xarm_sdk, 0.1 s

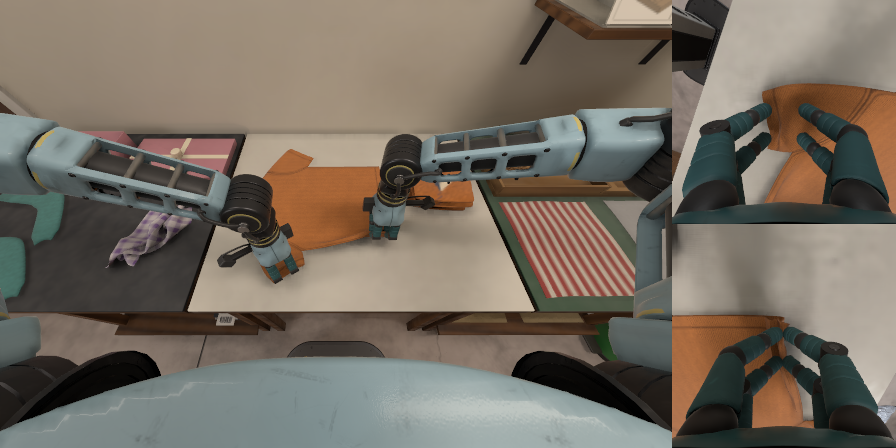R 408 -109 37, 0 0 -100, -100 0 0, 0, tips 19 -9 132, 19 7 132, -19 5 132, -19 -9 132. L 325 130 29, 0 0 -100, 84 54 0, 27, tips 19 23 131, 19 -20 131, -19 -22 131, -19 23 130. Base. Head 0 57. Camera 123 0 514, 54 0 -84, 0 -100 0
right.set_servo_cartesian([408.1, -109.3, 36.6, 179.9, 0.0, -89.7])
right.set_gripper_position(0)
right.move_thumb(18.6, -8.7, 131.8)
right.move_index(18.6, 6.8, 132.2)
right.move_middle(-18.6, 5.2, 132.0)
right.move_ring(-18.6, -9.0, 131.6)
left.set_servo_cartesian([325.3, 129.6, 29.1, -179.8, 0.0, 122.5])
left.set_gripper_position(204)
left.move_thumb(18.7, 22.5, 131.0)
left.move_index(18.6, -20.4, 130.7)
left.move_middle(-18.6, -22.4, 130.6)
left.move_ring(-18.6, 22.9, 130.5)
base.move(0.0, 0.0, 0.0)
head.move(0.0, 57.2)

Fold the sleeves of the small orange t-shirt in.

right.set_servo_cartesian([408.1, -109.2, 36.5, 179.9, 0.0, -89.7])
right.move_thumb(18.7, 25.2, 107.9)
right.move_index(18.6, -39.5, 89.5)
right.move_middle(-18.6, -39.1, 89.5)
right.move_ring(-18.6, 35.4, 91.9)
left.set_servo_cartesian([324.3, 133.7, 31.7, -179.8, -0.1, 122.5])
left.set_gripper_position(241)
left.move_thumb(18.8, 23.6, 130.8)
left.move_index(18.6, -24.1, 131.5)
left.move_middle(-18.6, -24.7, 131.3)
left.move_ring(-18.6, 25.3, 131.1)
base.move(-0.2, 0.1, 0.0)
